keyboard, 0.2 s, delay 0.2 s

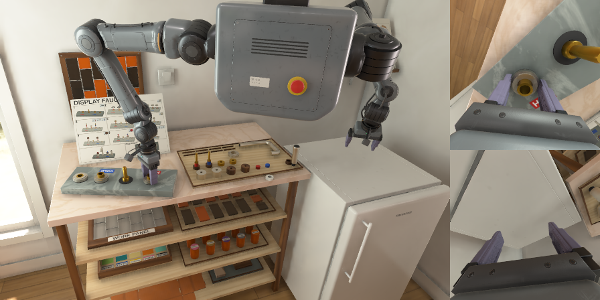R 594 578 1145, 11 88 46, -97 0 23, 94. L -279 717 1050, 0 100 0, -64 0 77, 55. Base. Camera 766, 2 48 88, 100 -4 0

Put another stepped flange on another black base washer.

L> z15
